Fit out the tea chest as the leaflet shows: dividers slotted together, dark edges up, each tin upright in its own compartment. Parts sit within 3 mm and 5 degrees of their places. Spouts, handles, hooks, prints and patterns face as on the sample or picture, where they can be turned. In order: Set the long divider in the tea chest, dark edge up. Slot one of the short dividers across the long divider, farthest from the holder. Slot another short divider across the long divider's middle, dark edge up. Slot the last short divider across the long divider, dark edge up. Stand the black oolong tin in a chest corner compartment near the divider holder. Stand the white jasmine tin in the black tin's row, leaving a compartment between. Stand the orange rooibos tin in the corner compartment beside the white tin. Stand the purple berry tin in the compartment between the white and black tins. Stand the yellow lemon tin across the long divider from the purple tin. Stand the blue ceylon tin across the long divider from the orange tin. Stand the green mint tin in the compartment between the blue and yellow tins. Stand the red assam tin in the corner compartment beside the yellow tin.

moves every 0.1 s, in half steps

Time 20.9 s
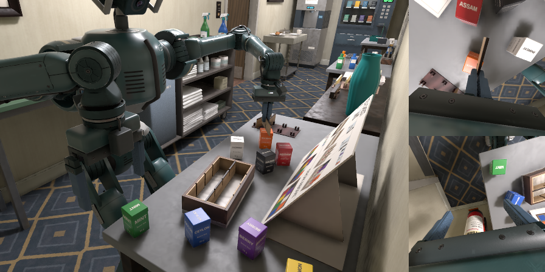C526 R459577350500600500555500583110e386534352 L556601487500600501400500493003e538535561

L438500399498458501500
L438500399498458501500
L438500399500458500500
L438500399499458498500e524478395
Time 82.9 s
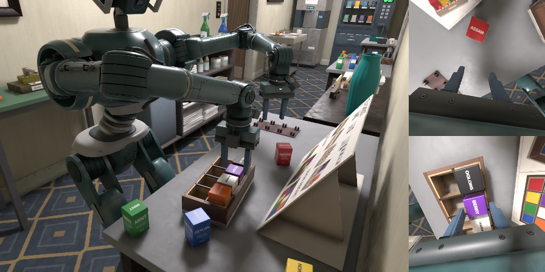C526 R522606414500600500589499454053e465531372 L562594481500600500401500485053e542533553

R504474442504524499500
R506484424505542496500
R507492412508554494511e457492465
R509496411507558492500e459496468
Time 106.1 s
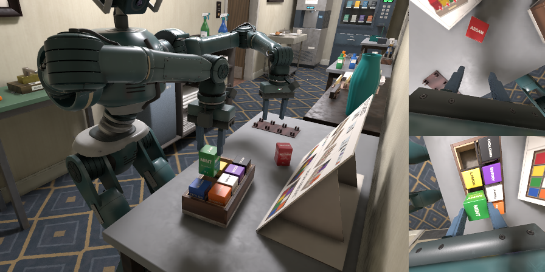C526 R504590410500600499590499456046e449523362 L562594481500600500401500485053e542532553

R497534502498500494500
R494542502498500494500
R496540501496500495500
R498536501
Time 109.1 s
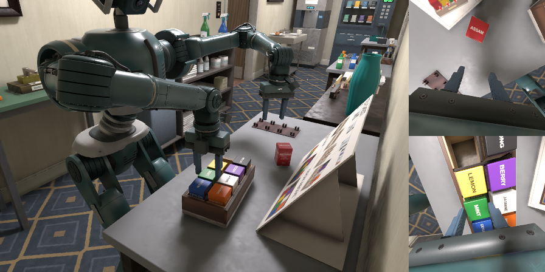C526 R503609410504600497590495456049e451531361 L562594481500600500401500485053e542532553

hold
R498498501 L504502492500510500511
R498496501 L507506482500522500500
R498492501 L507508480500540500500
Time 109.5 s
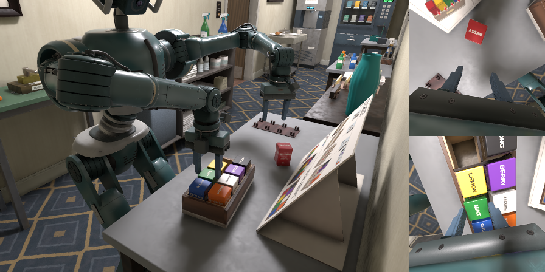C526 R503609410504600497590495456049e451531361 L562595479500600500400500493064e543532551

R498488497 L508508481500554500500
R489474486 L508508481500562500500
R476462468501500502500 L509510478500564500500
R456464441 L508508477500566500500
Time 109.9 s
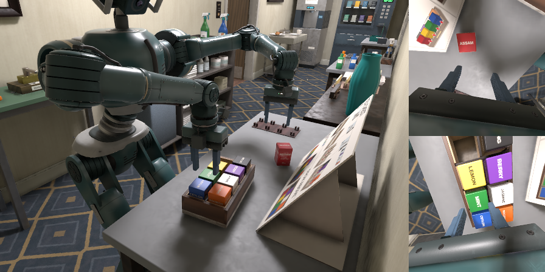C526 R501603407504600497590495456049e447528359 L564597474500600500407500536064e545534547

R441470417502500503500 L507508480500568500500e506496481
R432474409 L507508480500566500500
R431474407502500503500 L509508478500566500500
R431476407501500504500e384504479 L510510480500568500500
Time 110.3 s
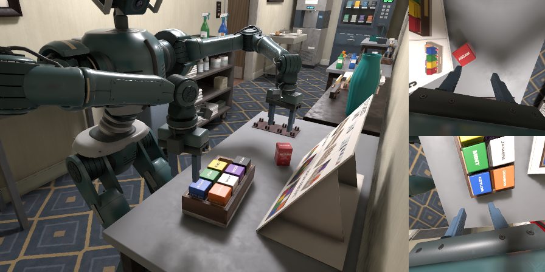C526 R487597388502600499590497456049e423529350 L566599470500600500436500577064e546534542

R434480407501500504500 L508510481499568498500
R441484417 L507510480498566501500
R449490431500500503500 L507510480500564500500
R467500452 L508512481500556500500
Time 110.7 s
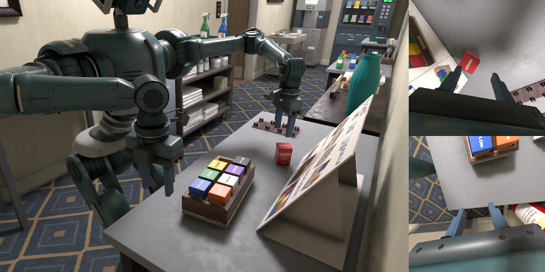C526 R473594371501600500590500456049e402532349 L568601465500600500480500598064e547535537

R481506472 L508512481500544500500
R490506487 L508516481500526500500
L508518481
L504512489500502500500
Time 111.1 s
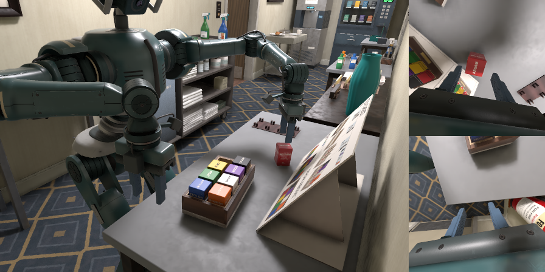C526 R470595367500600500590500456049e398534349 L570604461500600500502500600064e549537533

hold
R500500500 L500500500
hold
L500502500
L500512500
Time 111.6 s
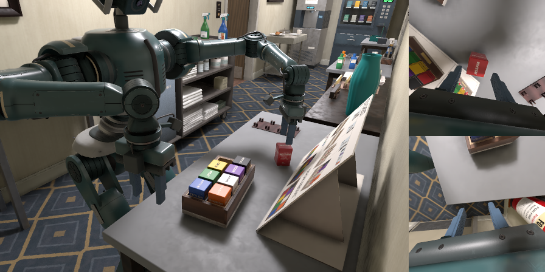C526 R470595367500600500590500456049e398534349 L570605461500600500502500600064e549538532

L500524500
L500530500
L500528500
L498522501500498500500
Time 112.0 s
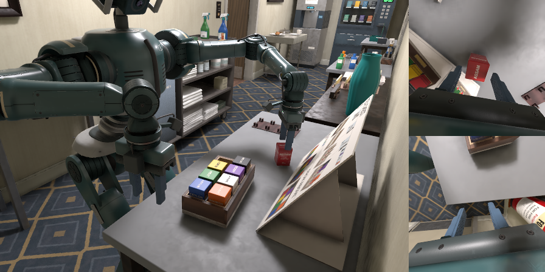C526 R471595367500600500590500456049e398534349 L570611461500600500502500600064e549540532

L500516500499498498478e500498497
L500510500
hold
hold
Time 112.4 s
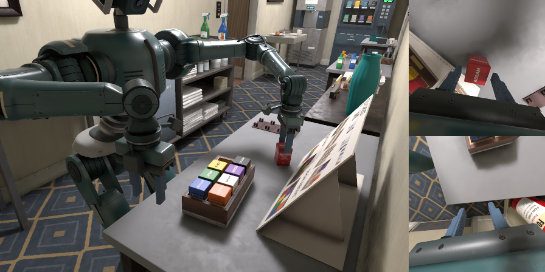C526 R470595367500600500590500456049e398534349 L569613461500600499501501600064e549540532

hold
hold
hold
hold
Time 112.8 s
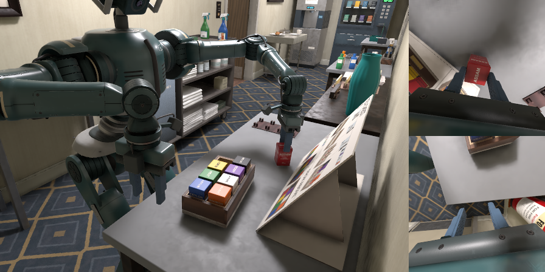C526 R471595367500600500590500456049e398534349 L569613461500600499501501600046e549540532

L500498500
L500486500500500500495
L499470498
L495448496500492500500
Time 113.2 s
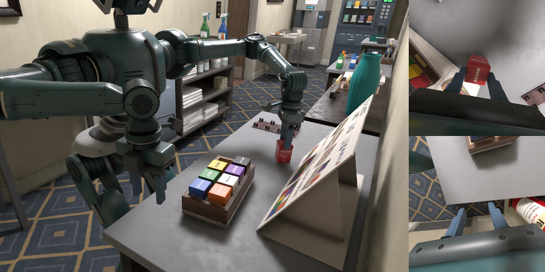C526 R471595367500600500590500456049e398534349 L569609461500600500500500600046e549539532

L485430494500482500500
L467418482500464500500
L445420473500450500500
L425436463501442502500
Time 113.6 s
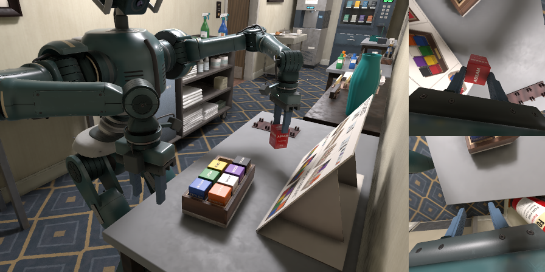C526 R471595367500600500590500456049e398534349 L560592457501600500471500596046e548532531

L411456457501440502500e496464468
L404476454500440500500e496468458
L401488451500438500500e497474455
L401496451498438501500e495478446
